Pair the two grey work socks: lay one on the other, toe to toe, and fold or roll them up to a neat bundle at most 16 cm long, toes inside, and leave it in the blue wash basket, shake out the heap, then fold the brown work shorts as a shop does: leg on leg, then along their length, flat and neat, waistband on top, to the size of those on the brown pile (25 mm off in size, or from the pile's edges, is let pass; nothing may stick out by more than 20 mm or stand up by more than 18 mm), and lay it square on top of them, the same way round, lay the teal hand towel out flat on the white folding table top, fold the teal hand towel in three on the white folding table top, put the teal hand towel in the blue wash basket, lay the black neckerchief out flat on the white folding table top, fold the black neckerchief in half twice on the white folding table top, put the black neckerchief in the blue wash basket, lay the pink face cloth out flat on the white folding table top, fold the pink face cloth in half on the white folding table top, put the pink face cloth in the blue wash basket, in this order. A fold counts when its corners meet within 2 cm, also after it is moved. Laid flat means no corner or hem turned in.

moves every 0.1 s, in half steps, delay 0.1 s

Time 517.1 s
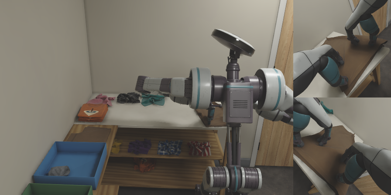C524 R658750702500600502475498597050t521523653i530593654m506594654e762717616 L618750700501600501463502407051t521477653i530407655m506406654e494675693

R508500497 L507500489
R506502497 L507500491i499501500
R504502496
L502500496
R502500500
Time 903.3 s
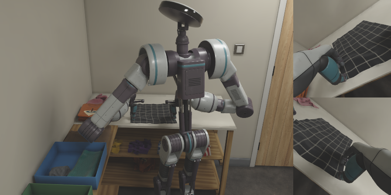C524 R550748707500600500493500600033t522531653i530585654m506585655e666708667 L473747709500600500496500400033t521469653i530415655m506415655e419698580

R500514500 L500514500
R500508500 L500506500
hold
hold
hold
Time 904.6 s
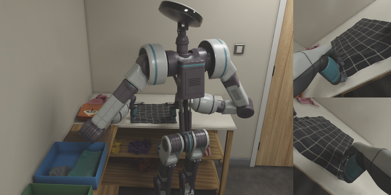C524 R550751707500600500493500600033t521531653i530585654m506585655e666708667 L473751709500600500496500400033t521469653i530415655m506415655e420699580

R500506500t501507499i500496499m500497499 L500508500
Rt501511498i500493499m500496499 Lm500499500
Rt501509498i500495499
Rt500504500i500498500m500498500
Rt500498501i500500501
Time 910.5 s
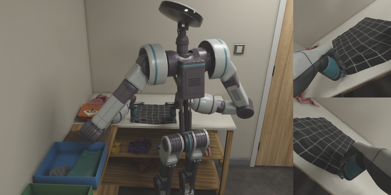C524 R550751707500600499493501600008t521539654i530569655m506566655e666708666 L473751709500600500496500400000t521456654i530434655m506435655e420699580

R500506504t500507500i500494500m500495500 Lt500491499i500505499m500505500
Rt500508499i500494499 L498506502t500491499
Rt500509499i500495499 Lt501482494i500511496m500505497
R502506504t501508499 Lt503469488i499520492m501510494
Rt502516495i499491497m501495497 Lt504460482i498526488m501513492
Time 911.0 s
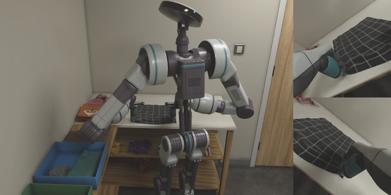C524 R550751707500600499493501600000t521543655i530563655m505562655e666709666 L473751709500600500496500400000t522454655i531436655m506438655e420699580

R502504502t503529490i499482493m501491495
Rt505537484i498476489m501488493 L500504502m501511494
R500506502t504537484
Ri496478489
L500506502
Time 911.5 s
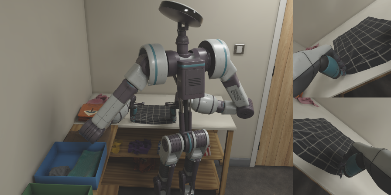C524 R550751707500600500493500600000t520547654i531562655m505557653e666708666 L473751709500600500496500400000t521453655i531436655m504440653e420699580

Ri497477489
hold
hold
R500506500
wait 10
R500498502 L498498502
R501488506 L500488504
R501474510498500500500 L499474508500498500500
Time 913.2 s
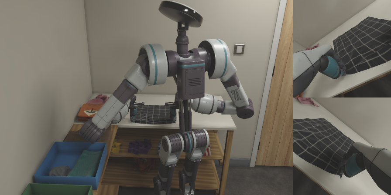C524 R550751707500600500493500600000t520548653i531563655m505558653e666709666 L473750710500600500496500400000t521453655i531436655m504440653e420699580

R501462512 L501462510498498500500
R498454518496500500500 L501454514496500502500
R498452524494500499500e487498535 L500452518494500501500
R497448530492500499500e484496541 L498450526492500501500
R499452534492500499500 L499452532492500499500
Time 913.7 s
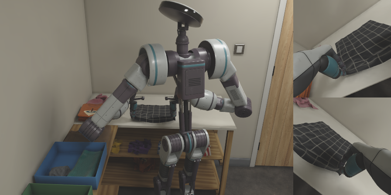C524 R549740712500600497493503600000t520548653i531563655m505558653e663708673 L473740713500600497497497400000t521453655i531436655m504440654e418700589

R499454538492500499500 L499454538492500499500
R499458538492500499500 L499460536492500499500
R498460542492500499500 L498462540492498499500
R498464544492500499500 L498466542492498499500
R498468548492500499500 L500470546492498501500
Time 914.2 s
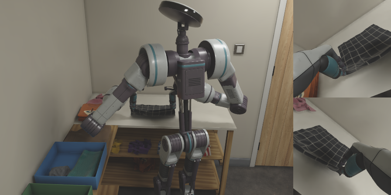C524 R549728721500599490493510599000t520548653i531563655m505558653e658707682 L473728722500600490497490401000t521453654i531436655m504440654e418701606

R500472550492500499500e484488543 L498470548492498501500
R500476550492500499500 L500474548492498499500
R500480546494500499500 L498480542494500499500
R499486534496500500500 L499488532496500500500
R500490522 L498492522
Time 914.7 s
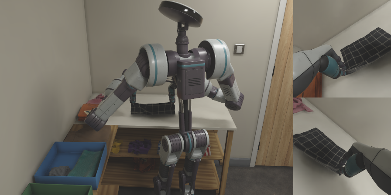C524 R549722733501599483493517598000t520548653i531563655m505558653e654705691 L472722734500599484498484401000t521453654i531436655m504440654e420702622

R499496510 L501496512
hold
hold
hold
hold
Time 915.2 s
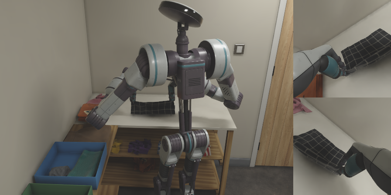C524 R549721735501599483493517598000t520548653i531563655m505558653e654705692 L472721736500599483498483401000t521453654i531436655m504440654e420702624

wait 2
R501502506498500500500 L501500506498500500500
R503502514 L503502516
R504504522496502500500 L504504526496500502500
R505506529 L503506534496502502500
R507510535496504500500 L504508543496502500500
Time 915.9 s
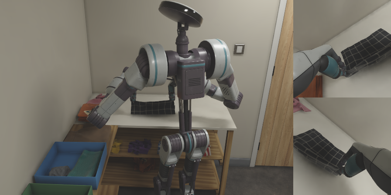C524 R549722739501598481494519598000t520548653i531563655m505558653e654704693 L473721741499598481498481402000t521453654i531436655m504440654e422702629

R509512537496504500500 L508512545496502500500
R507514537496504500500 L508512545496502502500
R507514537496504500500 L506514545496502502500
R507518537494504499500 L504516543496502500500
R505518537 L504518543496502500500
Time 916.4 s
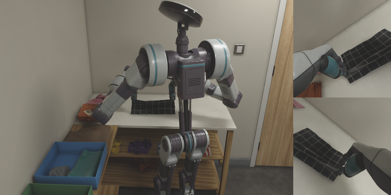C524 R551725749501597476497524597000t520548653i531563655m505558653e653703695 L474725752499597477496477403000t521453654i531436655m504440654e427703641

R505520537496504502500 L506520541496502500500
R505524533 L506524541496502500500
R507528533496502500500 L507528539496502500500
R505530531498502500500 L505530537
R503532532498504500500e497496506 L505532535498500502500
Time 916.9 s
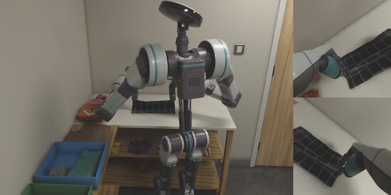C524 R553731757500596473500527596000t520548653i531563655m505558653e651703696 L476731762499596473494473404000t521453654i531436655m504441654e432703650

R503536528496502500500 L503536532496502502500
R503534530496502500500 L503534534
R503536528 L503538532498500500500
R502536528 L503538528
R502536526500500502500 L503536528500500500500
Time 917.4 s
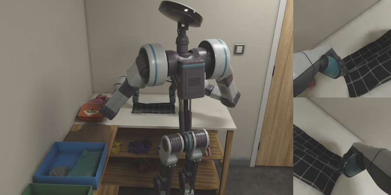C524 R553741765500595470501530595000t520548653i531563655m505558653e650703697 L477740771498595470494470405000t521453654i531436655m504441653e437703656

R502536522 L502534524
R502532520498500500500 L500532520500500500500
R501524514 L501524514500500500500
R501516510 L501516510
R502508504 L499508506
